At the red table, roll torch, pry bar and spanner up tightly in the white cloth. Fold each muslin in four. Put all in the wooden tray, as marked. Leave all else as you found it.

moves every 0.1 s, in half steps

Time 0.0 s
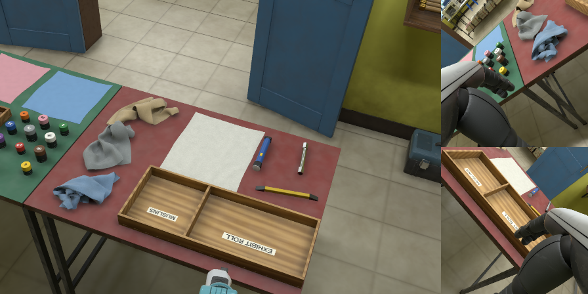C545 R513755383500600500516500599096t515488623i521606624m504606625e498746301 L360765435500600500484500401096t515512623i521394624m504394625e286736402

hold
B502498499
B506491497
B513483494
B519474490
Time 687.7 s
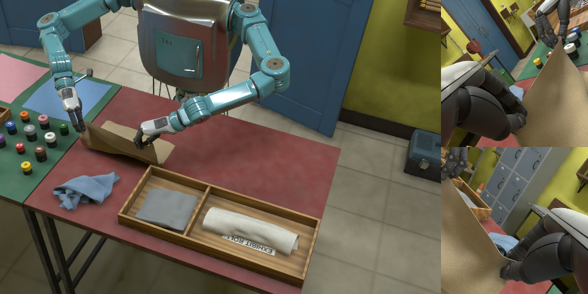C545 R403786552527592471515466407000t513539626i519549625m505549626e359758656 L456782533464593507589531533000t514454622i520447625m504445625e558734569

R491486473513504497500 L491486476508502491500e468494492
R490488475512504496500 L491488476510502490500e465494492
R490490475512504496500 L491490476508502491500e465494492
R492490478509504498500 L492490481507502492500
R495490484507502499500 L494490487506500495500
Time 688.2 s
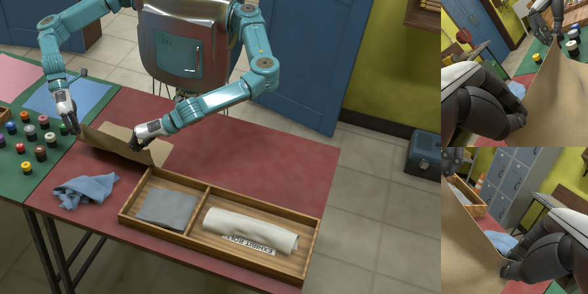C545 R401783546529593479511475404000t514539626i519549625m505549626e362755648 L454779528472595515592522534000t514454622i520447625m504445625e549733567

R497494493 L497496493
R497498497
hold
hold
hold
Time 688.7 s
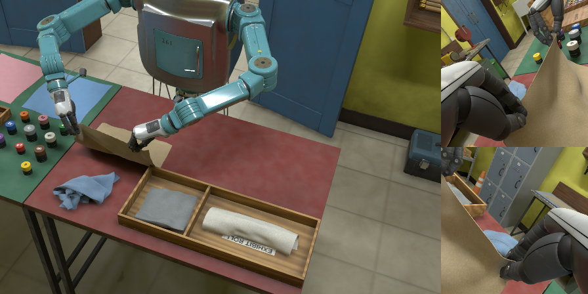C545 R400782545530593480511476404000t514539626i519549625m505549626e363755646 L454779527472595516592521534000t514454622i520447625m504445625e548733567

hold
R500500500
hold
R500502503 L500500503
R499502511 L500504510
R498504520499502498500 L498506517
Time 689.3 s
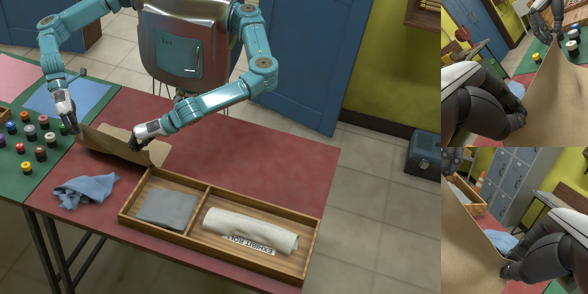C545 R400783547530593480511476404000t514539626i519549625m505549626e362755647 L454780528472595515592521534000t514454622i520447625m504445625e548733567

R500504526 L498508522
R501506530 L500508528498502501500
R502506534496498501500 L504508533495502504500
R506506539491498502500 L507508538494500505500
R510506541490496503500 L511508540492498509500
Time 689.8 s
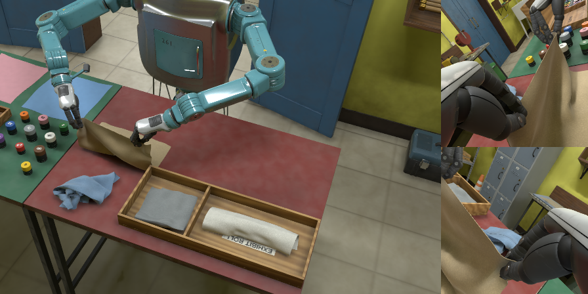C545 R401784555529593476511471405000t514539626i519549625m505549626e358756656 L454782537470594512591525533000t514454622i520447625m504445625e554732568

R513506541487496503500e484498547 L513506541489500512500e542488510
R513508541487496503500 L515508544489500512500
R511510542487496503500 L515510544489500512500
R513514541487496503500 L515516541490500510500
R513518538488496504500 L515518541490500510500e526498510
